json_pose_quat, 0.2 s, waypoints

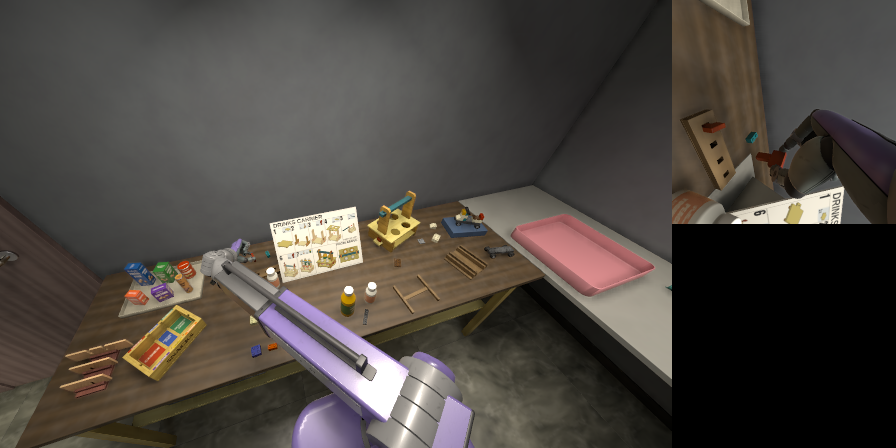R 732 294 154, 20 -65 -73, 96 28 1, 3, tips 15 31 121, 15 64 123, 7 32 70, -8 28 65, -17 31 56. Base. Camera 36 147 897, 70 -23 -67, -31 -95 0
{"arm": {"position": [0.732, 0.294, 0.154], "rotation": [0.294, 0.558, 0.746, -0.216], "gripper": 0.003, "thumb": [0.015, 0.031, 0.121], "index": [0.015, 0.064, 0.123], "middle": [0.007, 0.032, 0.070], "ring": [-0.008, 0.028, 0.065], "little": [-0.017, 0.031, 0.056]}, "base": [0.000, 0.000, 0.000]}

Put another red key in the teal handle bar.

{"arm": {"position": [0.730, 0.237, 0.238], "rotation": [0.294, 0.558, 0.745, -0.217], "gripper": 0.000, "thumb": [0.019, 0.063, 0.105], "index": [0.022, 0.028, 0.107], "middle": [0.007, 0.032, 0.071], "ring": [-0.008, 0.028, 0.064], "little": [-0.016, 0.031, 0.058]}, "base": [0.000, 0.001, 0.000]}
